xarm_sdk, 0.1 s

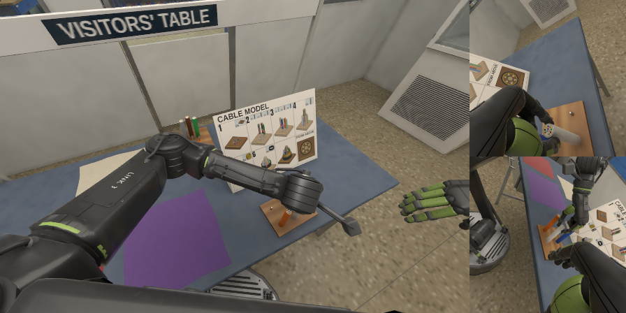R 280 -452 1001, 0 0 -100, 9 100 0, 96, tips 15 -12 123, 21 106 124, 4 106 125, -13 107 122, -28 104 102. L 338 -181 914, -1 0 -100, -80 60 1, 6, tips 15 -30 124, 16 -60 125, 7 -44 66, -9 -40 59, -21 -39 53. Base. Head 5 50. Camera 98 3 1405, 64 6 -77, 9 -100 0
right.set_servo_cartesian([279.7, -452.3, 1001.3, 179.8, -0.1, 174.8])
right.set_gripper_position(850)
right.move_thumb(14.9, -12.0, 123.1)
right.move_index(21.1, 105.7, 124.2)
right.move_middle(4.0, 106.3, 125.3)
right.move_ring(-12.5, 106.7, 121.6)
right.move_little(-28.1, 104.4, 102.2)
left.set_servo_cartesian([338.0, -181.4, 913.7, 179.6, 0.0, -127.2])
left.set_gripper_position(57)
left.move_thumb(14.7, -30.3, 123.8)
left.move_index(16.3, -59.6, 125.1)
left.move_middle(6.8, -43.9, 65.8)
left.move_ring(-9.5, -39.7, 58.7)
left.move_little(-21.1, -39.4, 53.1)
base.move(0.0, 0.0, 0.0)
head.move(5.0, 50.0)

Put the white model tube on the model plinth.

right.set_servo_cartesian([279.6, -452.5, 1001.3, 179.9, 0.0, 174.8])
left.set_servo_cartesian([337.9, -181.5, 918.1, 179.6, 0.0, -127.2])
left.set_gripper_position(0)
left.move_thumb(16.8, -47.2, 118.9)
left.move_index(18.2, -44.2, 119.3)
left.move_middle(6.8, -43.9, 64.1)
left.move_ring(-9.5, -40.3, 57.4)
left.move_little(-21.0, -40.2, 51.5)
base.move(-0.1, 0.0, 0.0)
head.move(4.9, 50.0)
